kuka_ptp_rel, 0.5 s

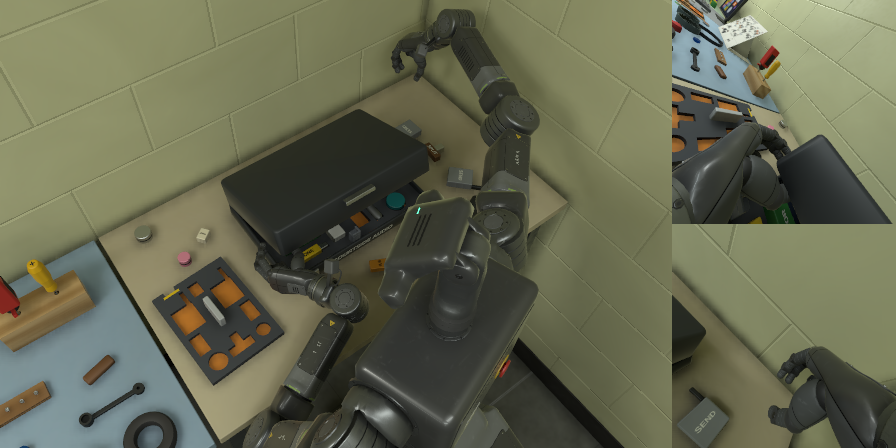R joints 72 70 -50 41 88 -65 -30, 486 -707 151, 0 0 -100, 99 -10 0, 41, tips 15 19 125, 24 75 126, 6 75 125, -10 40 66, -22 39 59. L joints 32 5 -77 108 -49 -90 159, 438 -91 115, 80 -58 -16, -58 -81 5, 38, tips 17 -20 124, 24 -72 125, 7 -73 125, -10 -40 66, -22 -39 60. Torso joints 304. Base. Camera -101 427 1268, 33 -46 -82, -81 -59 0

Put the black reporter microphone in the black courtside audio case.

R: PTP_REL {A1 -0.05, A2 0.05, A3 -0.01, A4 0.13, A5 0.01, A6 0.02, A7 0.08}
L: PTP_REL {A1 3.18, A2 -1.28, A3 -0.08, A4 -4.50, A5 -8.39, A6 2.54, A7 6.85}
L: GRIP(34.2)
L: SET_thumb({thumb_x -1.6, thumb_y -2.0, thumb_z 0.0})
